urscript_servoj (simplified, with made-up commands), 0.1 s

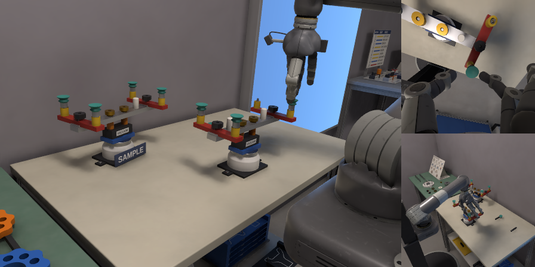R joints 109 56 116 117 -89 113 49, 385 -231 226, 4 -5 -100, 35 -94 6, 47, tips 0 -37 175, 30 119 161, 0 34 178, -30 120 160. Torso joints 681. Base. Camera -74 634 428, 64 -68 -34, -71 -70 6
servoj([1.9053, 0.9773, 2.0262, 2.0374, -1.5518, 1.9760, 0.8625])
rq_move(176)
set_thumb([0.000, -0.037, 0.175])
set_index([0.030, 0.119, 0.161])
set_middle([0.000, 0.034, 0.178])
set_ring([-0.030, 0.120, 0.160])
set_torso([0.681])
set_base([0.000, 0.000, 0.0000])

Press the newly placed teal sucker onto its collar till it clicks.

servoj([1.8846, 1.0045, 2.0642, 2.0635, -1.5805, 2.0298, 0.8924])
rq_move(175)
set_thumb([0.000, -0.036, 0.175])
set_index([0.030, 0.123, 0.158])
set_ring([-0.030, 0.124, 0.157])
set_torso([0.680])
set_base([0.000, 0.000, 0.0002])
